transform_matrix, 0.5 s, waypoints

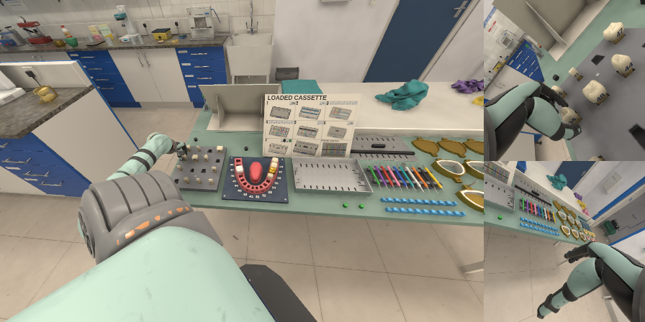R 439 -224 1041, 0 0 -100, 100 0 0, 81, tips 13 -10 103, 18 89 104, 3 90 105. L 200 736 825, 0 0 -100, -70 -72 0, 21, tips 13 -16 104, 13 -63 106, 6 -36 62. Base. Head 52 45. Camera 77 66 1429, 39 55 -74, 78 -62 -5
right matrix: 0.000 1.000 -0.002 0.439 1.000 0.000 -0.001 -0.224 -0.001 -0.002 -1.000 1.041; gripper: 0.081; thumb: 0.013 -0.010 0.103; index: 0.018 0.089 0.104; middle: 0.003 0.090 0.105
left matrix: 0.717 -0.697 0.004 0.200 -0.697 -0.717 0.002 0.736 0.002 -0.004 -1.000 0.825; gripper: 0.021; thumb: 0.013 -0.016 0.104; index: 0.013 -0.063 0.106; middle: 0.006 -0.036 0.062
base: 0.000 0.000 0.000
head: 0.899 0.784

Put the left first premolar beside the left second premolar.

right matrix: 0.000 1.000 -0.003 0.439 1.000 0.000 0.000 -0.224 0.000 -0.003 -1.000 1.041
left gripper: 0.010; thumb: 0.013 -0.023 0.104; index: 0.013 -0.055 0.105
head: 0.898 0.784
